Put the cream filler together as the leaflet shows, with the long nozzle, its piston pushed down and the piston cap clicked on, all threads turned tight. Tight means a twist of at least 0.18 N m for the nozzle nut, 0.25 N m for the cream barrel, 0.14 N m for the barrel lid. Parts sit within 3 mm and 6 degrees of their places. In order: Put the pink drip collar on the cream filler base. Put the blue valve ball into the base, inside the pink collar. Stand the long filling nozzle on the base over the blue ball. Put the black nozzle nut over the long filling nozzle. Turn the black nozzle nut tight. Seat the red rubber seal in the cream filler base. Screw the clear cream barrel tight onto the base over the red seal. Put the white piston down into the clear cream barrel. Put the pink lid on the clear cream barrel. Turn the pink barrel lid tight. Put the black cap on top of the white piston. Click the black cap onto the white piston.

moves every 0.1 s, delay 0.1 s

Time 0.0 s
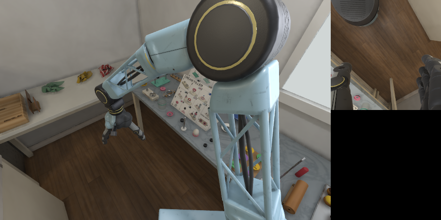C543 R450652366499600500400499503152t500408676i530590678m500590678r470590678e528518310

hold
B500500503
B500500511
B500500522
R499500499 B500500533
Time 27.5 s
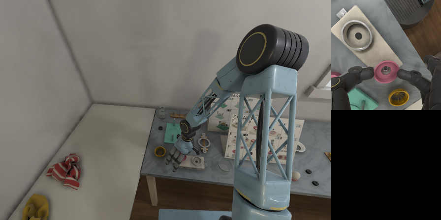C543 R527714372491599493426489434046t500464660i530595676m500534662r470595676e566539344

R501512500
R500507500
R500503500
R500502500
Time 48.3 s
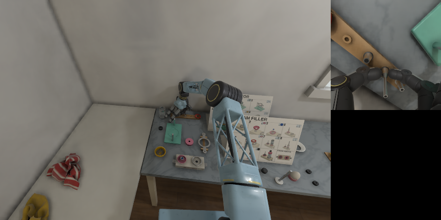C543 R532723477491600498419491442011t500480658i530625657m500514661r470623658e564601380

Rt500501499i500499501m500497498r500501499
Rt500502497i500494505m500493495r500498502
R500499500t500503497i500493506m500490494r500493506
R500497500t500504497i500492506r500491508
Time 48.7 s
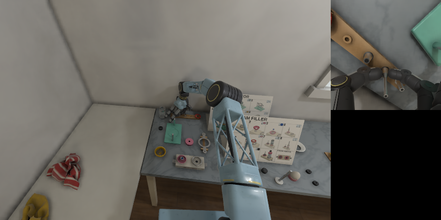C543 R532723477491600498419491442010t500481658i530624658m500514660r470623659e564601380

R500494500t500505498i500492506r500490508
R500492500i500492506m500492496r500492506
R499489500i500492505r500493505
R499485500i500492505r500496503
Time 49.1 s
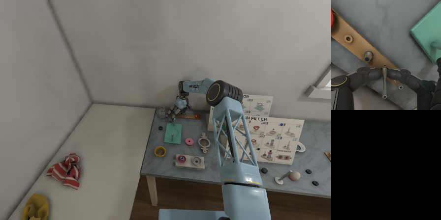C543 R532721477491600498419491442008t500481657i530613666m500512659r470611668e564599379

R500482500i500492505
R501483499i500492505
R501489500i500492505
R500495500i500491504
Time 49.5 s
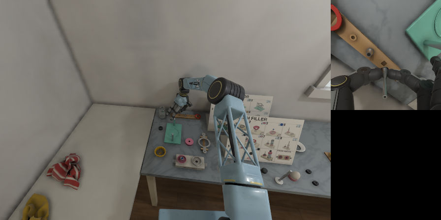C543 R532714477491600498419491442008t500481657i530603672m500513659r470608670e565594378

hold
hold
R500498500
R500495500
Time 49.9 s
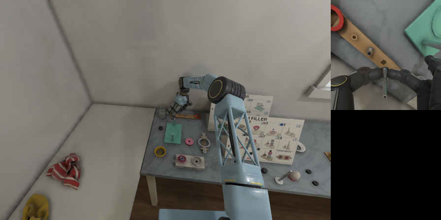C543 R532713477491600498419491442008t500481657i530595676m500513660r470608670e565594378

R500488500
R500479500
R500469499
R500462496
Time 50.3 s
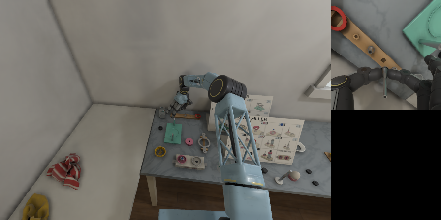C543 R532707477491600498419491442008t500481657i530595676m500513660r470608670e565589376

R500464489
R500470481
R499481469500500500500
R498491458
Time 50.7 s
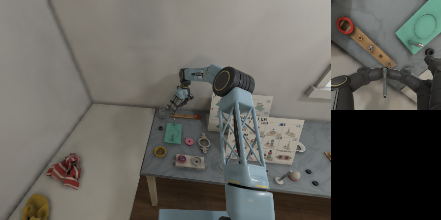C543 R532694472491600498419491442008t500481657i530595676m500513660r470608670e567579372

R498498450500500500500
R498501446
R498502445500499500500
R499503445
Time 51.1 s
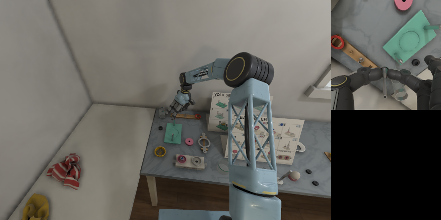C543 R530693453491600499419492442008t500481657i530595676m500513660r470608670e570561362

R499503445500500500500
R498503445
R498503445
R498503445
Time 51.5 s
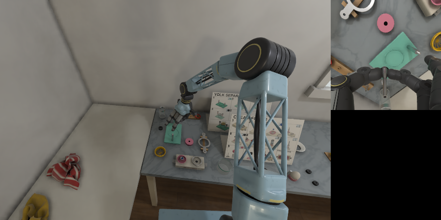C543 R529694427491600500419493442008t500481657i530595675m500513660r470608670e571545349

R498503445500499500500
R497503445
R497503445
R497503445
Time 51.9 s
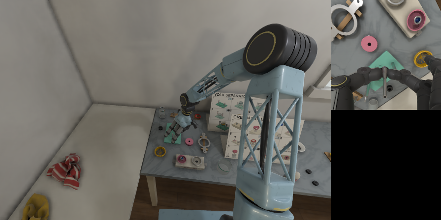C543 R529695406491600501419494441008t500481657i530595675m500513660r470608670e570537341

R497503446
R498505448500499500500
R498509455
R499513464
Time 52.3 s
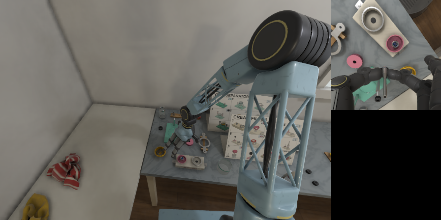C543 R527698381491600502420494440008t500481657i530595675m500513660r470608670e565528331

R499515476
R499516486
R500512494
R500506498
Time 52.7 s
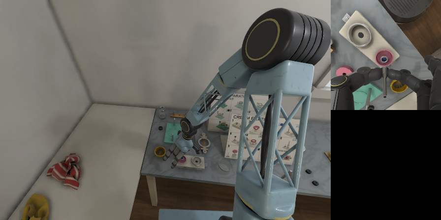C543 R527704372491600501420494440008t500481657i530595675m500513660r470608670e562530334

R501502500
hold
hold
hold
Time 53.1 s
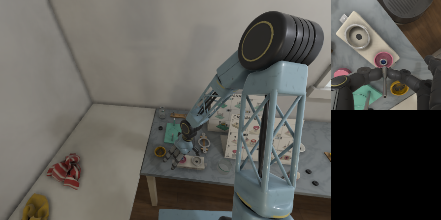C543 R527705372491600501420494440008t500481657i530595675m500513660r470608670e562530334

R500513500501500499500
R499525500
R499524500
R501514500
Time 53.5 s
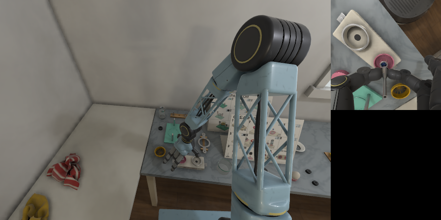C543 R527710372492600502420495440008t500481657i530595675m500513660r470608670e558533338

R502506500
R500504500
hold
R499501500
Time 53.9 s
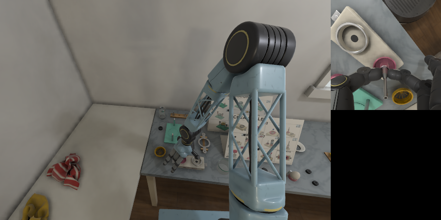C543 R527714372492600502420495440008t500481657i530595675m500513659r470608670e556536341

hold
hold
Rt500503499m500496499
Rt500500499m500499500
Rt500499500m500501500
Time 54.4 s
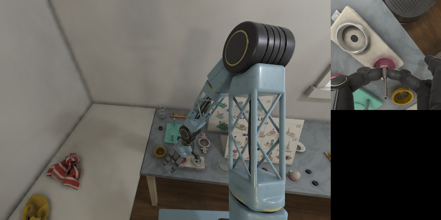C543 R527714372492600502420495440009t500481657i530595675m500513659r470608670e555536341

Rt500499500
Rt500499500m500501499
Rt500498500i500502499m500502500r500501499
Rt500494501i500504498m500506500r500502499
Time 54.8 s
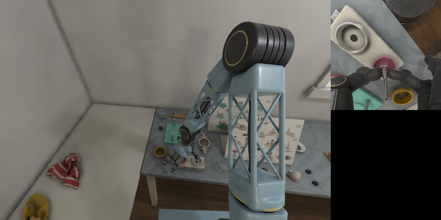C543 R527714372492600502420495440012t500479657i530595675m500514659r470608670e555536342

Rt500490502i500516492m500511500r500507495
Rt500489500i500520489m500512500r500509493
Rt500489501i500516490m500512500
Rt500492501i500514490m500509501r500509493
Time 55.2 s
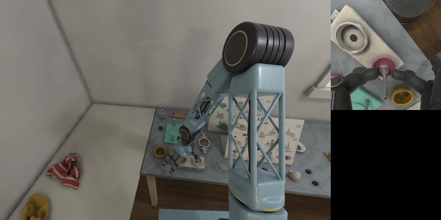C543 R527714372492600502420495440029t500471658i530609669m500523659r470612667e555536342

Rt500496501i500510492r500510492
R500499500t500499500r500508493
R500498500r500504496
R500494500i500503497r500503497
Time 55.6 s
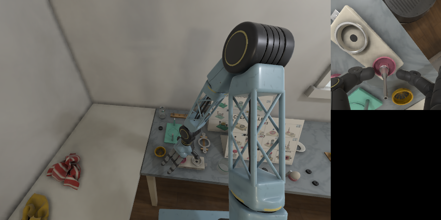C543 R527714372492600502420495440044t500465658i530622660m500532660r470622660e556536341

R500488500i500505496r500503497
R500480500
R500473500i500503497
R500470499r500503497
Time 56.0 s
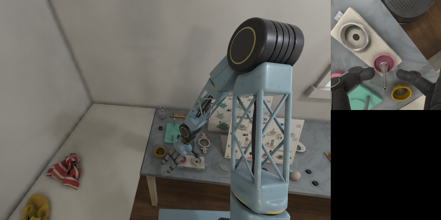C543 R527708372492600502420495440044t500465658i530625657m500532660r470620661e559530335

R500470500
R499477501r500503497
R498489502r500503497
R492499506499498500500r500503497
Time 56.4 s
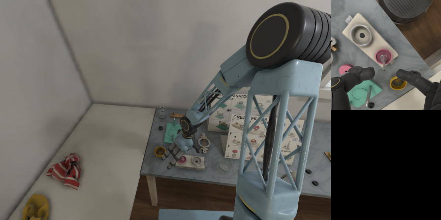C543 R526697372492600502420495440044t500465658i530625657m500532660r470619662e563525327

R484503511499496500500r500506494
R475503517500494500500
R467504525500492499500e482513519
R462505531499490499500e480517524
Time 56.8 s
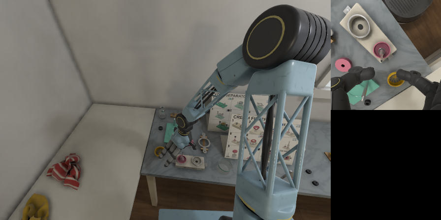C543 R518698377492600501424495435044t500465658i530625657m500532660r470619662e559529333

R460506536499489499500e483521527
R463506539500489499500
R466506542500489499500
R470506546500488499500
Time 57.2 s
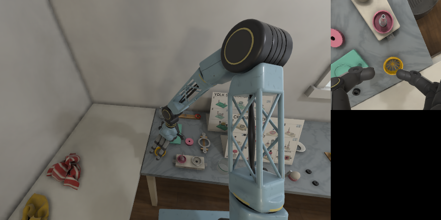C543 R502700393494600498435495424044t500465658i530625657m500532660r470619662e552539346

R476506549500488499500
R482506551501488500500
R487506553501488500500
R492506554501489499500
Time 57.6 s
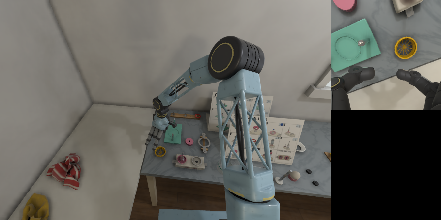C543 R493703414496600497450495413044t500465658i530625657m500532660r470619662e551553358

R497507553500489499500
R500509549501490499500
R502513542501492499500
R503516531501495500500
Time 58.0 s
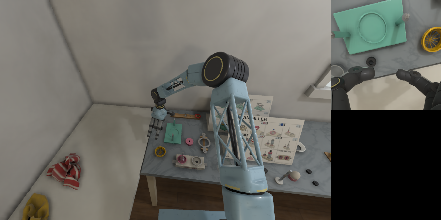C543 R492706435498600496464496407044t500465658i530625657m500532660r470619662e550569368

R503517519501497500500
R502514509501498500500
R500508503
R500504500
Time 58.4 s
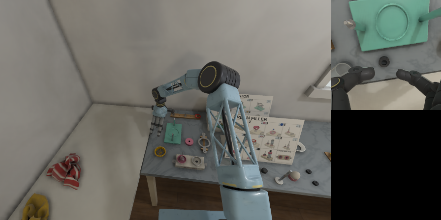C543 R493712443499600496469495405044t500465658i530625657m500532660r470619662e550576371

hold
hold
hold
R499500500
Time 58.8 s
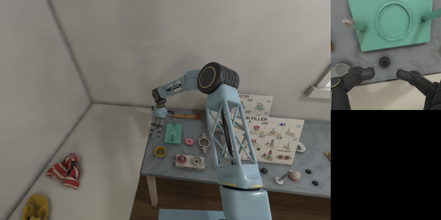C543 R493713443499600496468496405044t500465658i530625657m500532660r470619662e550575371

R499502500
R499515500
R499527500
R499530500
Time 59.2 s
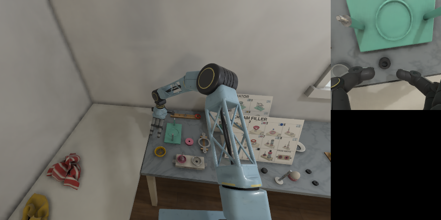C543 R492719443499600496468496405044t500465658i530625657m500532660r470619662e549579373

R499524500
R500517500501500500500
R500512500
R500507500
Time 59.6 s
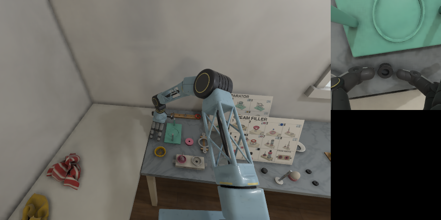C543 R492727443499600496468496405044t500465658i530625657m500532660r470619662e548584375

R500503500
R500502499
hold
hold
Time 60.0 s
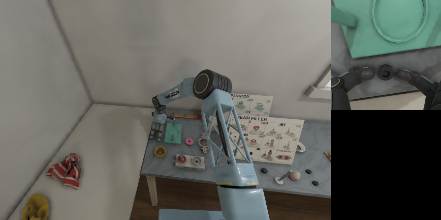C543 R492728443499600497468497405043t500465658i530625657m500532660r470619662e547584375

Rt500505500m500496500
Rt500506500m500495500
Rm500495500
Rm500495500
Rt500503501m500495500
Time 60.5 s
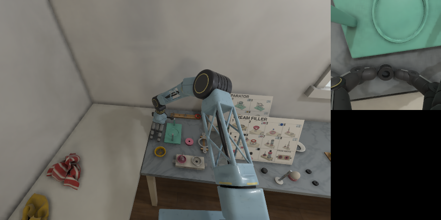C543 R492728443499600497468497405035t500469657i530625657m500528660r470619662e547584375

Rm500495500
Rt500503501m500498500
Rt500500499i500499501m500498499r500505495
Rt500501499i500493506m500495497r500502498
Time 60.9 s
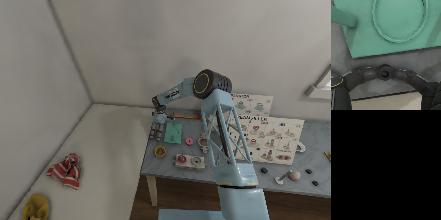C543 R492728443499600497468497405030t500471658i530625657m500524661r470619662e547584375

Rt500502499m500494497r500497503
R500500499t500504499i500492506m500493497r500494505
R500497499i500492506m500495498r500494504
R500495499i500492506r500494504
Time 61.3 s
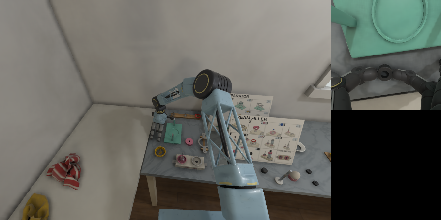C543 R492728443499600497468497405029t500471657i530617663m500523659r470615665e547584375

R501492500i500492505m500495499r500495504
R501490501i500492505r500493505
R500487501i500492505r500493504
R500485500i500492505m500494498r500497502
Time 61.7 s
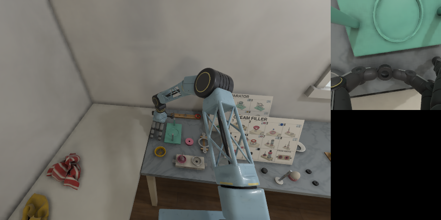C543 R492723443499600497468497405028t500471658i530606670m500523660r470606672e548582374

R500483499i500492505r500501499
R500486500i500493504r500499501
R500492500r500499501
hold
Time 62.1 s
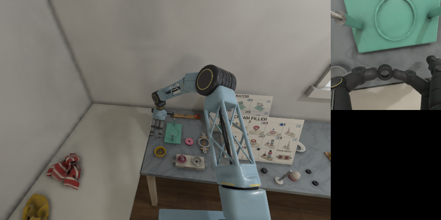C543 R492718443499600497468497405028t500471658i530599675m500523660r470606672e549579373

Rr500502498
hold
R499500500
hold
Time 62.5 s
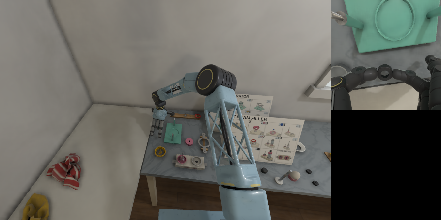C543 R492718443499600497468496405028t500471658i530597676m500523660r470602674e549578372

R499501500
hold
hold
hold
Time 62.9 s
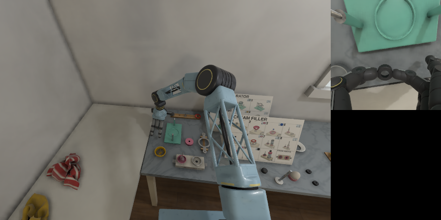C543 R492718443499600497468496405028t500471658i530597676m500523660r470601674e549579373

R500498500
R500496498500499500500
R499492491500498500500
R499488483500496500500
R499484471500492500500
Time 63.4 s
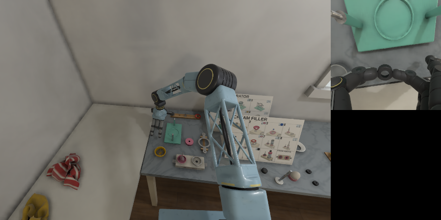C543 R492716440499600497470496405028t500471658i530597676m500523660r470601674e549575371

R499483460500489500500
R501482451500487500500
R505483447500486500500
R509484447500485500500
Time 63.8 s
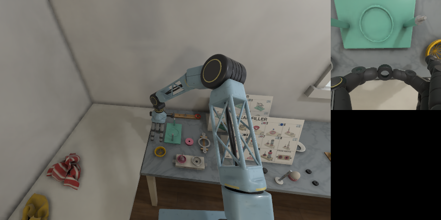C543 R492709423499600498486498401028t500471658i530597676m500523660r470601674e552560363

R513484447499484499500
R518483448499483499500
R523483450499483500500
R529483454499484500500
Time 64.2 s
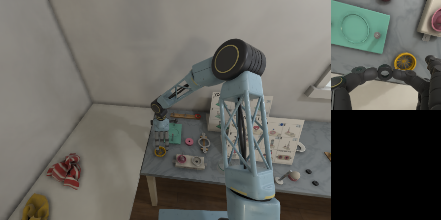C543 R498702401501600499510499401028t500471658i530597676m500523660r470601674e558546351

R534483457499484500500
R538484461499484500500
R541485464499485500500
R541489469499486500500
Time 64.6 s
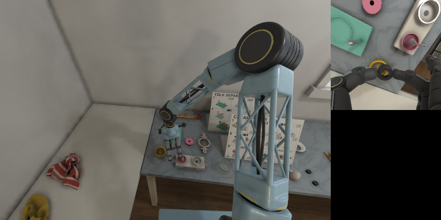C543 R512695383501600499533499406028t500471658i530597676m500523660r470601674e569534338

R537493474499488500500
R528498482499491500500
R519501488499494499500
R510503495
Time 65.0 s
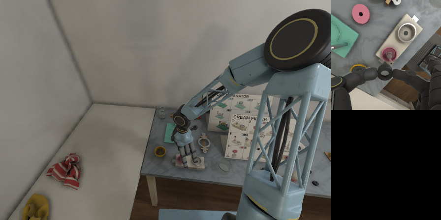C543 R525693374501600499547499412028t500471658i530597676m500523660r470601674e576530331

R504503498
hold
hold
R500500500
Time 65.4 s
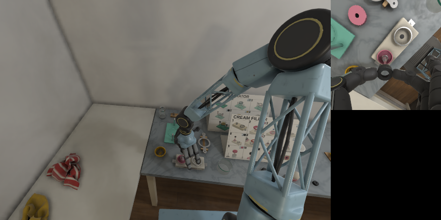C543 R528694372502600499549498413028t500471658i530597676m500523660r470601674e577530331

hold
R500502500
R500514500
R499526500
R499532500
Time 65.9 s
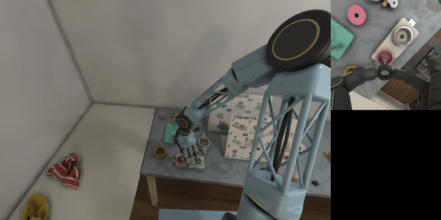C543 R528698372502600499549498413028t500471658i530597676m500523660r470601674e575533335

R499530499
R500526499
R500523500
R500518500
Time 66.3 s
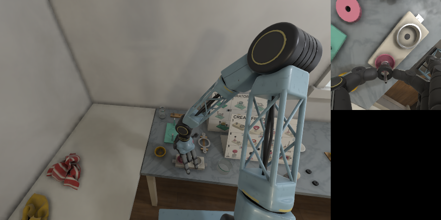C543 R527709372502600498549498413028t500471658i530597676m500523660r470601674e572538342

R500512499
R500506500
R501503500
hold
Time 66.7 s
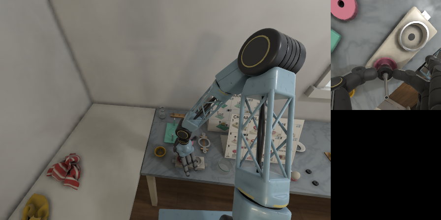C543 R527715372502600498549498413029t500471657i530597676m500523660r470601674e569542346

hold
hold
R499500501500511500500
R500500501500525500500
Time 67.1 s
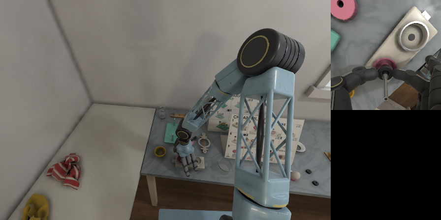C543 R528715372502600499549498413028t500472657i530597676m500524661r470601674e569542347

R500500501500539500500
R499500500500548500500
R499500500500552499500
R499500500499553499500
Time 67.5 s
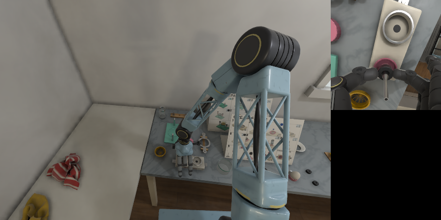C543 R527715372500600498491498400028t500472657i530597676m500524661r470601674e560539345

R499500500500553500500
R499500500500552500500e476494495
R498500500500552500500
R498500500500552499500
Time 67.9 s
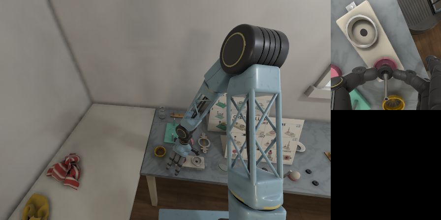C543 R527715372499600498430498429028t500472657i530597676m500523661r470601674e553537343

R499500500500552499500
R499499500500552500500
R499500500500552500500
R499500500500552500500
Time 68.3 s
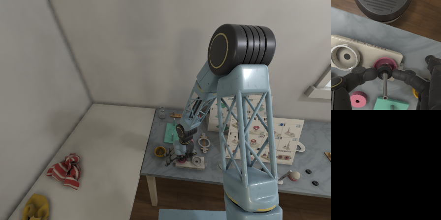C543 R527715372497600500400497508028t500471657i530597676m500522660r470601674e543536341

R498500499500551499500
R499500500500551500500
R499500500500552500500
R499500500500552500500
